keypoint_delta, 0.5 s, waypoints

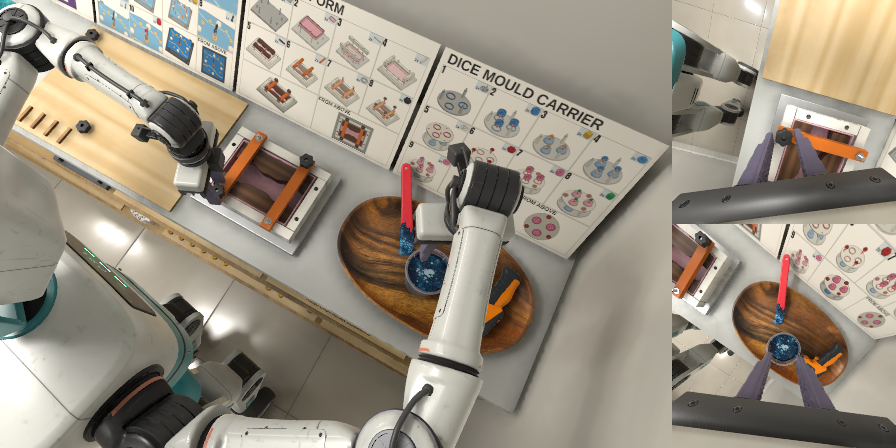R 178 750 211, 0 100 0, 100 0 -2, 45. L -248 880 383, 0 100 0, 10 0 100, 38. Base. Camera 962, 0 94 33, 100 0 0

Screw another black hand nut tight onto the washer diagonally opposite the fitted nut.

R500500500 L500500500467500493533500507 B500500500
